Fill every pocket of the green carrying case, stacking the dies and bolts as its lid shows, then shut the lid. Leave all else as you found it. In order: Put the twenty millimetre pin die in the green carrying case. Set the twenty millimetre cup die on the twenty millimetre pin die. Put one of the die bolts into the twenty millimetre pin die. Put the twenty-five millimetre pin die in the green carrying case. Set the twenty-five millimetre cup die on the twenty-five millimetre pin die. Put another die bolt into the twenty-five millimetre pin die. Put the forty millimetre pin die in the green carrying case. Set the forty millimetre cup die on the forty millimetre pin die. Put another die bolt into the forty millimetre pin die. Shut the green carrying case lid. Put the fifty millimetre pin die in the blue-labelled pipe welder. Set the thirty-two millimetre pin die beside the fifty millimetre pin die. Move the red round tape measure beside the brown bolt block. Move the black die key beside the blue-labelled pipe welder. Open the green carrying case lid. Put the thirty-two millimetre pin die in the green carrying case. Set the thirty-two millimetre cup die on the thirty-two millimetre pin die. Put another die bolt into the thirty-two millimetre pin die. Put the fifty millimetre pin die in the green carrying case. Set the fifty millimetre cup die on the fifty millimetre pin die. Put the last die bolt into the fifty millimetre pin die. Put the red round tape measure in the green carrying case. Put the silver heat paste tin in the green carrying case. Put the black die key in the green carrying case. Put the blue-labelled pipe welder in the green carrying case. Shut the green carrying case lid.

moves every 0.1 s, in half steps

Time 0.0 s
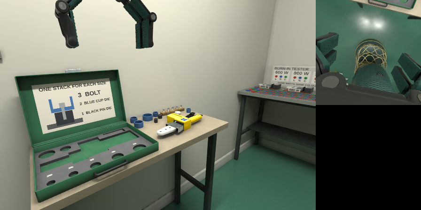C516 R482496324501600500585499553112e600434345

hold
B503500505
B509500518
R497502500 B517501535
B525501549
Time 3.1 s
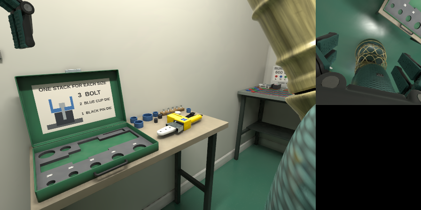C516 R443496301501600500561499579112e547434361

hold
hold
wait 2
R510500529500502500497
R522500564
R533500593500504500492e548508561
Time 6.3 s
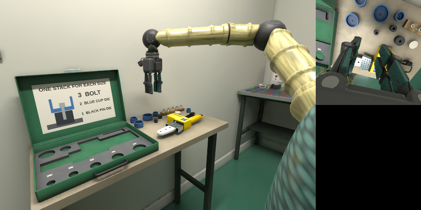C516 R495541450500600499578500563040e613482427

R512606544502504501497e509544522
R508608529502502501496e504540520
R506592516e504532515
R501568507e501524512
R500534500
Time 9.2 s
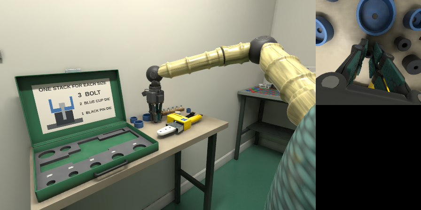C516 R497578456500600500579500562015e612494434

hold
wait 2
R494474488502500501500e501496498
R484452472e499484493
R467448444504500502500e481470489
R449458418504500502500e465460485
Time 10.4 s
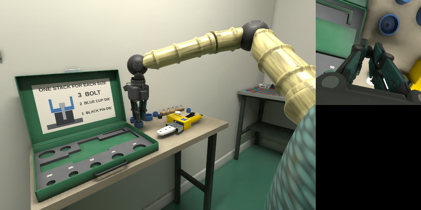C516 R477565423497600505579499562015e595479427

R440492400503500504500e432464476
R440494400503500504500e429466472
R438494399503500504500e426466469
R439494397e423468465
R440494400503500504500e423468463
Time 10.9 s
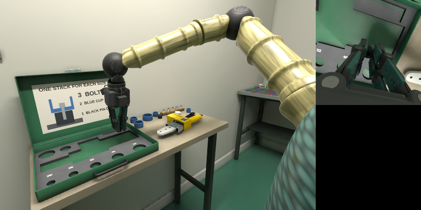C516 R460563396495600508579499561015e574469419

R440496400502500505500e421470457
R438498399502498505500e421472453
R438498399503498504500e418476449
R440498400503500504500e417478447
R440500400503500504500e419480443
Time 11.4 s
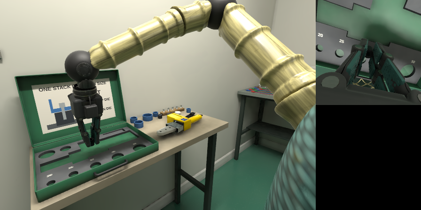C516 R444562368492599512579499562015e552462405

R440500400503500504500e419484438
R440502400503500504500e420488435
R442508403503500504500e426492437
R455518427e439498451
R472524453501498503500e458504468
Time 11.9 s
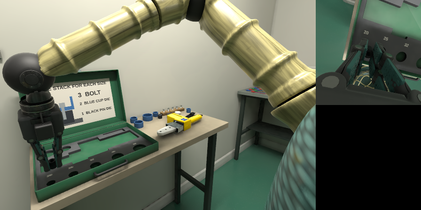C516 R429564344490598515579499561015e530459388

R487516480
R498504495499500502500
hold
hold
hold
hold
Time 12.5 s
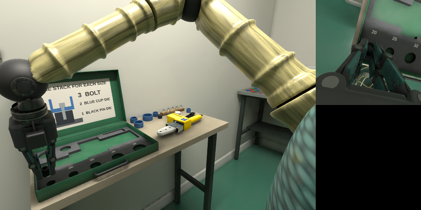C516 R427567340488598515579500562015e528459386

R499500502
hold
hold
hold
R502512505
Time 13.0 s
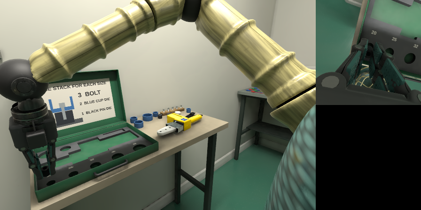C516 R427567341488598515579500562015e528459386

R502524510
R501528507
R501526503
R502516501e494508504
Re498504504
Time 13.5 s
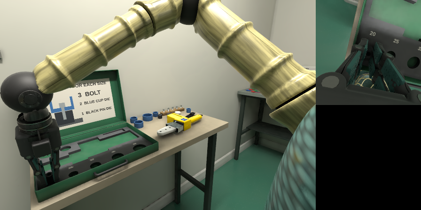C516 R427573342488598515579500562015e526461387

hold
hold
hold
hold
R500502500
R500506500
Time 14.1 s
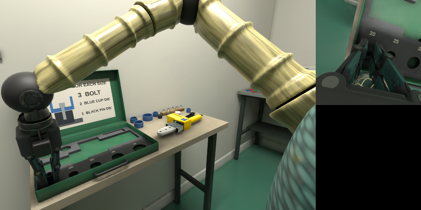C516 R427573342488598515579500562015e526461387

R501510498
R501508498
R501506498
R502504496498502499500
R501502498494502495500
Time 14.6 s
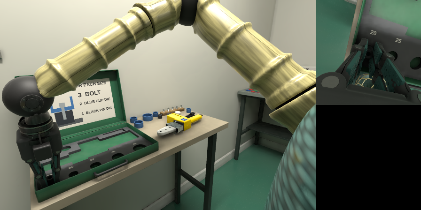C516 R427575341489598514579500561015e525462387

R499502502487500489500e497534534
R497504505484500488500
R497508507484500488500
R496506503486500491500
R497508501492500494500
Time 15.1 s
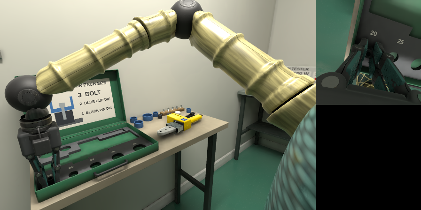C516 R427577343499600501579500561015e524471395

hold
R500504500
hold
R500502500
hold
R500502500500500500510
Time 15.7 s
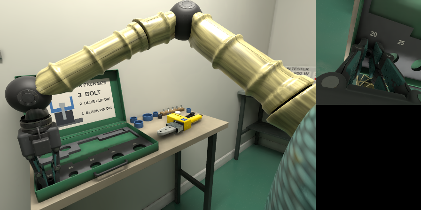C516 R426577343500600500579500561015e523472395

hold
hold
hold
hold
hold
R500482500
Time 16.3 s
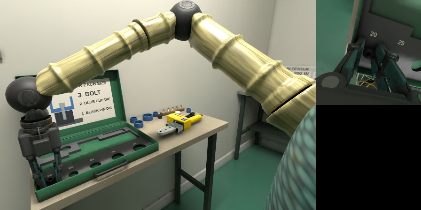C516 R426577343500600500579500561025e523472396

R503466504
R519462520e532490517
R536468544500500500503
R553474570
R566480583e585496554
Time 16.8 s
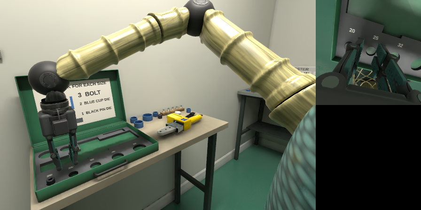C516 R436569354499600500579500561028e535468401

R574486591e593506560
R574490596e593508556
R573492593e594508550
R572492590501500498503e594512545
R573494593e595516542
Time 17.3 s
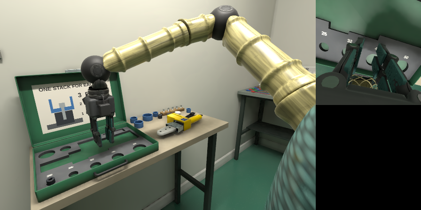C516 R456566380499600500579501561031e561471416

R575496594501500498504e595518537
R573496593e596522535
R573496593e593526532
R573496593e593528527
R573496593e593530523
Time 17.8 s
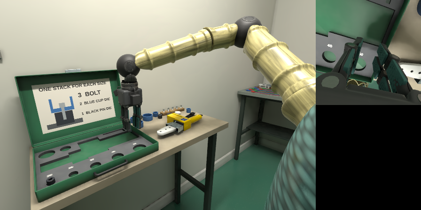C516 R476565405499600499579501561032e588477426

R575498594e591534519
R573496593501500498504e589538518
R575498594e584540514
R572498595e582538511
R573498593e579540507
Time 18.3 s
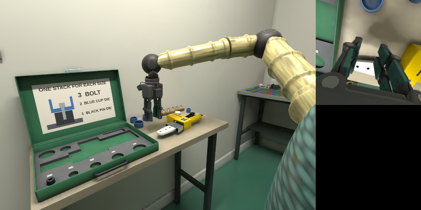C516 R496565430499600499579501561036e613489431

R573498593e575542505
R575498594e570544503
R575498594503500499503e566544501
R575498594e560544500
R573498593503502499504e554544499
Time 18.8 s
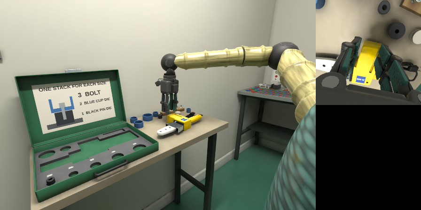C516 R516564456499600499579501562040e633501431

R572500595e546540498
R575500594e539536497
R575498594e538534496
R575500594501500498503e532536498
R573504593e525532499
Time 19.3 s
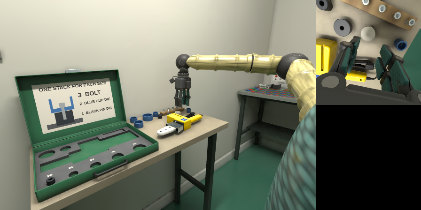C516 R535565479499600499579501561044e645513431

R570506589e521524497
R559508575e514518498
R543508554e506514501
R522506528504500497500
hold
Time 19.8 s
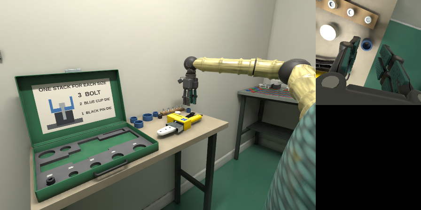C516 R549568497500600499579501561044e649518430

hold
hold
hold
hold
R495496496
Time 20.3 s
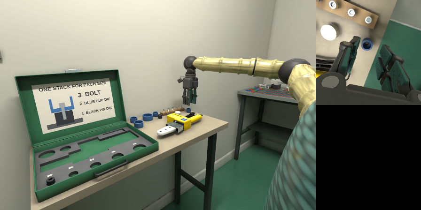C516 R548567496500600500579500561044e648517430

R496498494
R496500494
hold
hold
hold
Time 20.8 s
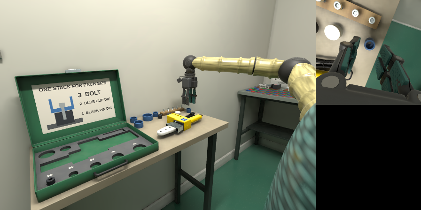C516 R547567495500600500579499561044e648517430

hold
hold
hold
hold
hold
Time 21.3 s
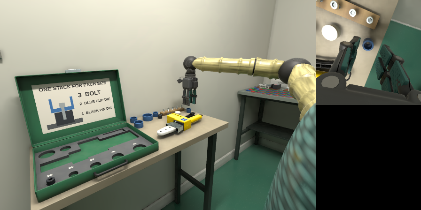C516 R548568496500600500579500561044e649517430

hold
hold
hold
hold
R499498497
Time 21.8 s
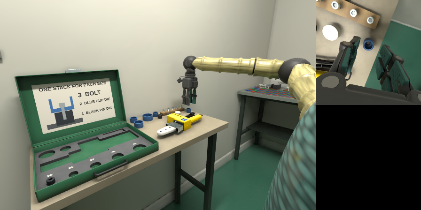C516 R548567496500600500579500561044e648517430

R501498498
hold
hold
hold
R497526501
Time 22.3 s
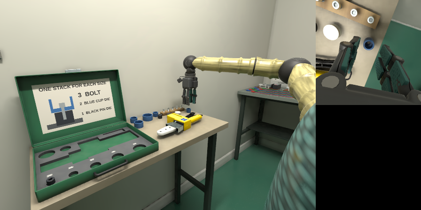C516 R548567495500600500579500561044e649517430

R496548500
R497550501
R499538502
R500520500
hold
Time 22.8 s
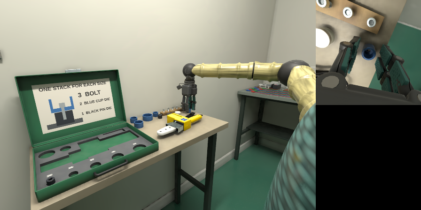C516 R547578496500600500579500561044e648519431

hold
R497494496500500500460
R495496496500500500460
R497496496500500500460
R497498496500500500472
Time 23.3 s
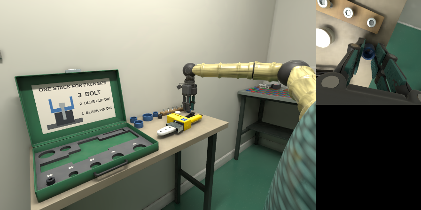C516 R547577496500600500579500561024e648519431

hold
hold
hold
hold
hold
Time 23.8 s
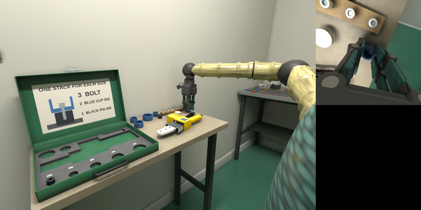C516 R547577495500600500579500561024e648519431

hold
hold
hold
R502500501
R504502502
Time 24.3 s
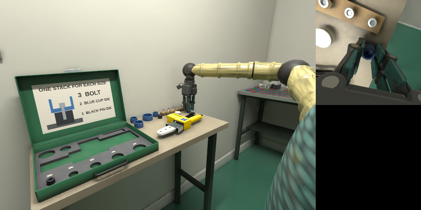C516 R547577496500600500579500561024e648519431

R503502504
hold
hold
R495476491
R485450480
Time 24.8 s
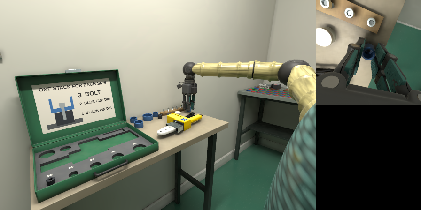C516 R547576496500600500579500561024e649519431

R463436453e489476499
R442440427e482472500
R430452411
R424460404
R423468403
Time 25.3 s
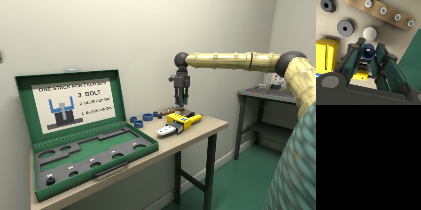C516 R531562475500600500579500561024e643509430

R423476403e468468502
R424484405e464474505
R424490408
R428494410
R433496414e450460498
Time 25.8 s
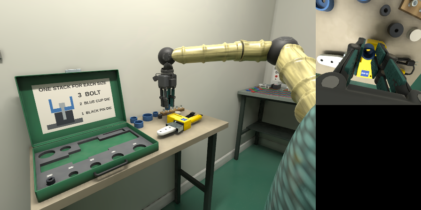C516 R511557449501600501579499561024e630497430

R431496413e443462499
R425492408e437458496
R424492404e430454493
R426494404e427456491
R425498406e423458489
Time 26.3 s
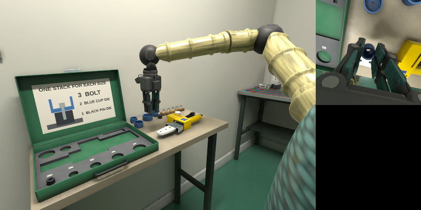C516 R491556424501600500579499561024e612484429

R424498405e418458485
R424498405e416460481
R425496406e415462479
R425498406e414466476
R424500405e411468473
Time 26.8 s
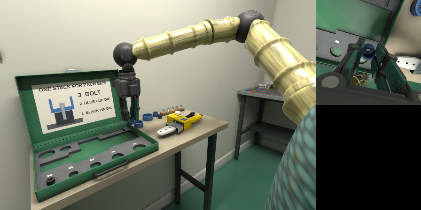C516 R471556399501600500579499561024e588473423

R424500405e408472469
R424500405e407474466
R425502406e406478464
R425504406e408480460
R424506405e408484456
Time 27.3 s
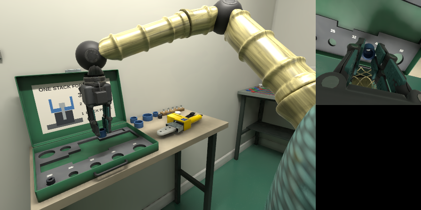C516 R451556373501600500579499561024e562466413

R424508405e407490453
R425508406e408494451
R427514407e409498449
R428524410e411504450
R433534419498498504500
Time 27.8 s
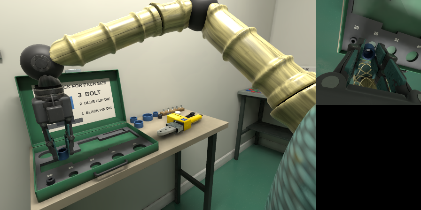C516 R431561348501600500579499561024e536464399

R454542444
R476542471499500502500
R491526491
hold
hold
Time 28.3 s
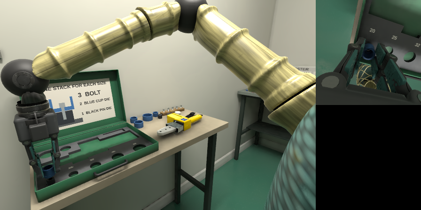C516 R427568343500600500579500561024e527466393

hold
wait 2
R499510497e497510507
R499518497e495512506
R500518500
R500510500
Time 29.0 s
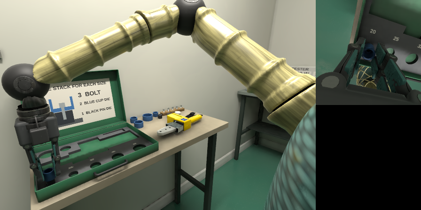C516 R426570343500600500579500561024e526468394

hold
R500502500
hold
hold
R500502500500500500510
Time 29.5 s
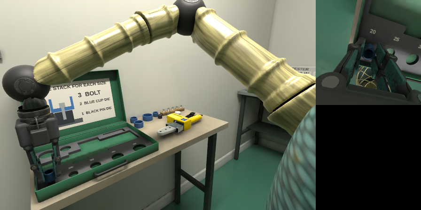C516 R427571343500600500579500561025e526468394

hold
hold
hold
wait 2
R501480498
R503464504
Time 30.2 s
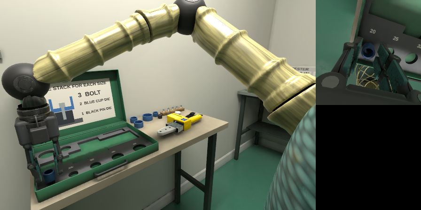C516 R427568343500600500579500561034e526468394

R515468525
R528480551500500500497e543500534
R541488580e562506552
R551492596e572508557
R556494600e578508555
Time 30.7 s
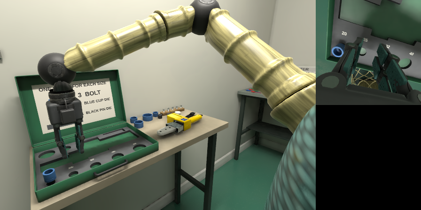C516 R437564361499600500579501561031e540467403

R556496600e578510551
R555498602e577514548
R553498601501500498497e577516544
R555498602e576518541
R556496600501500498497e577520539
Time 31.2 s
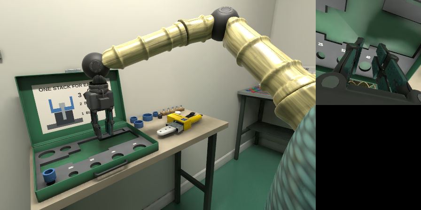C516 R452564389500600499579501562028e562471417

R555498602e574520536
R553500601e572522530
R553500601e571524528
R554498599503502499497e569526527
R556498600e567526523
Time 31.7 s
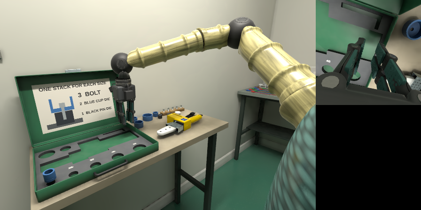C516 R467563417500600499579501561025e582478426

R556500600e564526520
R553500601e560528518
R553500601e555528515
R554498599e553528514
R556498600500500500497
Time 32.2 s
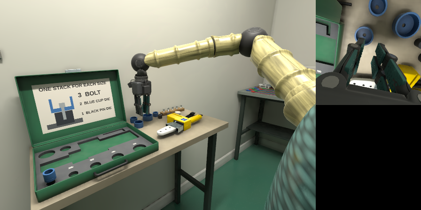C516 R482563445500600499579501561025e599487431

R556500600
R554502599503500499500e538526509
R554502599e533528509
R553502601e530526508
R554504599e523524507
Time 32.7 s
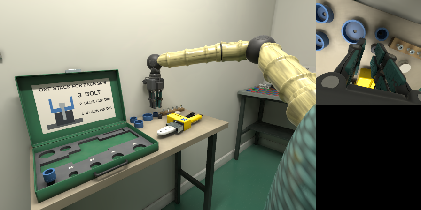C516 R498564473500600499579501561022e610494434

R551506596501500498497e519522507
R542508578e511516505
R530510557e507512503
R515506529
hold
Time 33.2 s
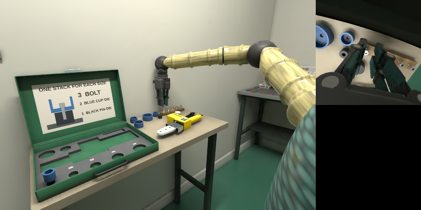C516 R507567490500600499579501561019e613499435

hold
hold
hold
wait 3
R499496497
R497496496
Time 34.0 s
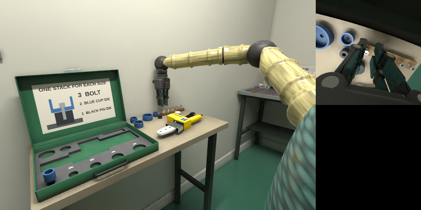C516 R506567489500600500579500561019e613498435

hold
hold
hold
R498514499500500500503
R497530501500500500503
